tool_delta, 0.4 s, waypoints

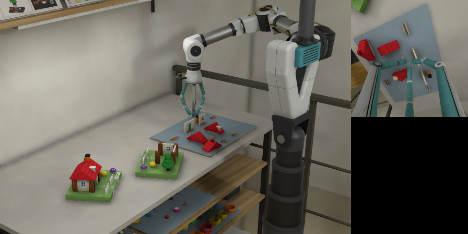R 80 898 2295, 0 100 -2, -3 2 100, 17, tips 0 -15 199, 13 8 199, -13 8 199. Base. Camera 1001, 0 37 93, 100 0 0

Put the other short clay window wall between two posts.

R469571509498500413501t500500500i500500500m500500500 B500500500
